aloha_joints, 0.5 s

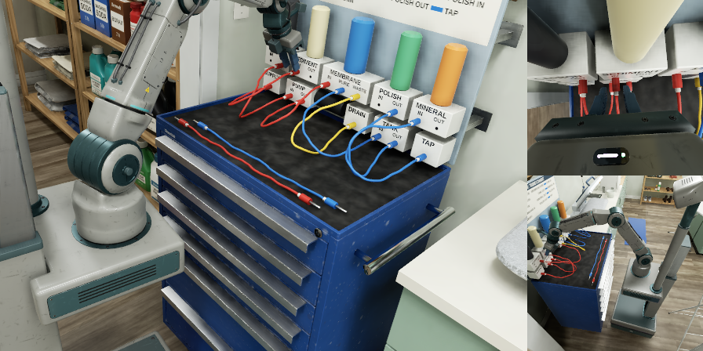R joints -19 30 2 76 -10 45 18, 704 217 148, 49 7 -87, 14 -99 0, 29. Torso joints 508. Base. Camera -207 -839 588, 54 67 -51, 81 -58 8
[-0.340, 0.530, 0.030, 1.330, -0.175, 0.785, 0.315, 0.26, 0.508, 0.000, 0.000, 0.000]

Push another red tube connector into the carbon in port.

[-0.219, 0.328, 0.183, 1.614, -0.058, 0.689, -0.013, 0.26, 0.508, 0.000, 0.000, 0.000]
